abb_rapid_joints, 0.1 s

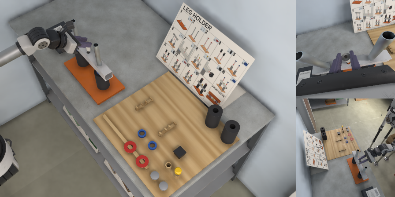R joints -94 85 80 107 100 49 -11, 776 307 1014, 79 -6 -61, -7 -100 0, 25. Torso joints 627. Camera 324 -583 2039, 37 41 -83, 74 -67 0
MoveAbsJ [-94.4,85.3,80.0,107.3,100.3,49.2,-10.7], vmax, fine, tool0;
g_MoveTo 24.8;
Set_torso [626.6];

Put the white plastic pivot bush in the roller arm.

MoveAbsJ [-95.1,84.8,80.1,107.8,100.5,48.6,-10.5], vmax, fine, tool0;
g_MoveTo 14.8;
